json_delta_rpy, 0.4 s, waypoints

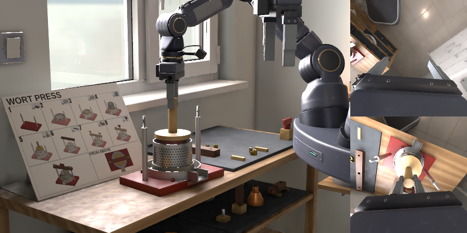R 526 -143 230, 0 0 -100, 37 93 0, 25. L 393 423 406, 0 0 -100, 0 100 0, 110. Base. Camera 708 1430 490, -12 -98 -18, -99 12 -1

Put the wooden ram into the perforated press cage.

{"right": {"position": {"x": 0.0, "y": -0.1, "z": -9.9}, "grip": 0.00}, "left": {"position": {"x": 0.0, "y": 0.2, "z": -0.1}, "rotation": {"roll": 0.0, "pitch": -0.1, "yaw": 0.0}}, "base": {"forward": 0.0, "left": 0.1, "turn_left": 0.0}}
